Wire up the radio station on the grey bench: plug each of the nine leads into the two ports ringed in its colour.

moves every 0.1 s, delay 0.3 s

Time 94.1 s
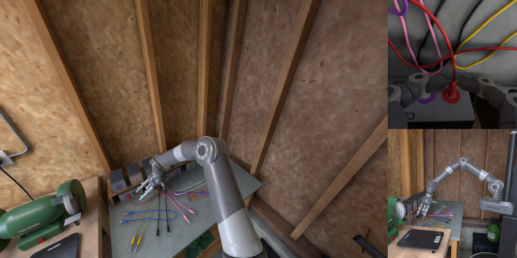C530 R432698393480597514420491441017t500479658i530625657m500519660r470624657e511574339

R513498476498530499500
R513498477498530499500
R514499478498531499500e485486480
R513498478498531499500
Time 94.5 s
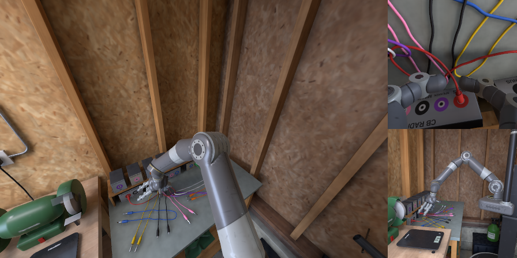C530 R438695383487597519404492474016t500479658i530625657m500519660r470625657e508562330

R513498478498531499500
R513498477498531499500
R513498477498531499500
R512497478498530500500
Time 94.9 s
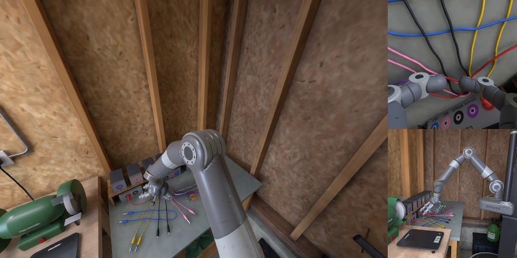C530 R444695373497598520403492522016t500479658i530625657m500519660r470625657e501555320

R513497478498530500500
R513497478498531500500
R513498478498531501500
R513497477498530501500
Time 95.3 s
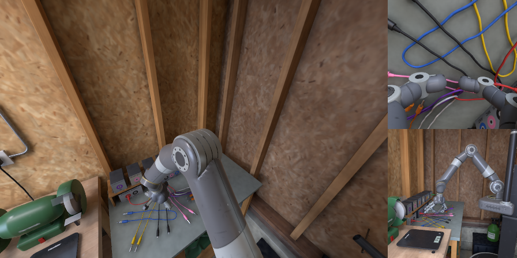C530 R450693363506598516424493565016t500479658i530625657m500519660r470625657e497551312

R513497477498530501500
R512497477498530501500
R513497477498531501500
R513497478499531501500
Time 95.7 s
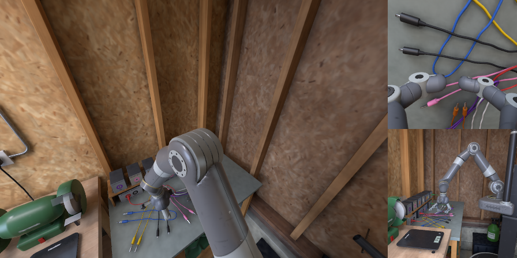C530 R456692352511599510463495593016t500479658i530625657m500519660r470625657e496548305

R512497477499530502500
R511497476499530502500
R510499479499530501500
R502504488500530501500
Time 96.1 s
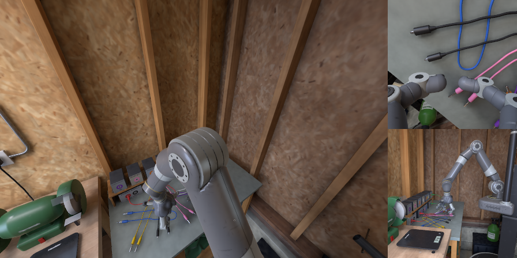C530 R461691342512599503511496599016t500479658i530625657m500519660r470625657e497544300

R495508499500531502500
R490510509500530502500
R489510516500528502500
R490507515500522501500
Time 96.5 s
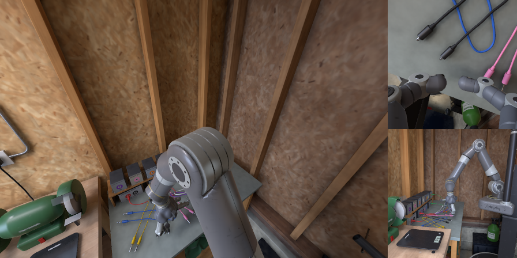C530 R463692335509600498556497583016t500479658i530625657m500519660r470625657e498542295

R493505510500515501500
R497502505501507501500
hold
R500500500500500500500
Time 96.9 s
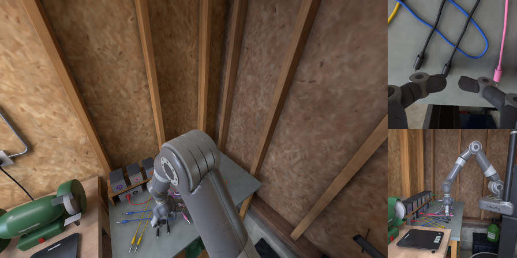C530 R459695340506600494583498555016t500479658i530625657m500519660r470625657e493546299

hold
R500500500
R499500499501501500500
R493502498503506500500
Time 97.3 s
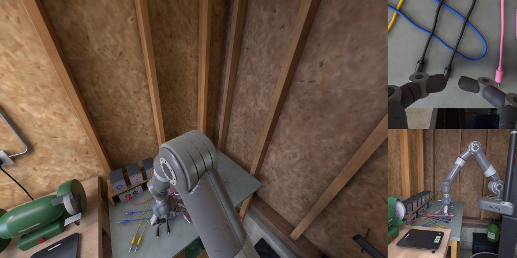C530 R458696341505600495586498552016t500479658i530625657m500519660r470625657e492547300

R487504497506511500500
R484505496508514500500
R483506496508515500500
R483506496508515499500
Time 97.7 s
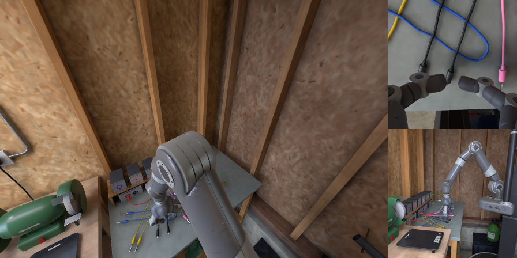C530 R457696341505600496588498548016t500479658i530625657m500519660r470625657e491547299

R483507496508513499500e477507483
R488510497506509499500e480509489
R494513499503506499500e484510495
R497512500
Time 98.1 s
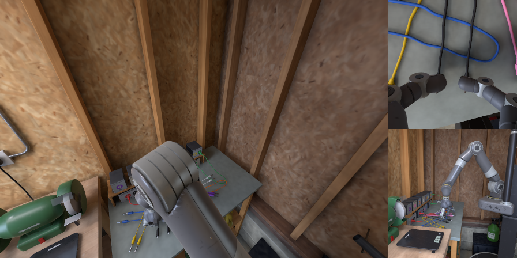C530 R450699340506600507596492526016t500479658i530625657m500519660r470625657e482548292

R499508500
R501504500501500500500
hold
hold
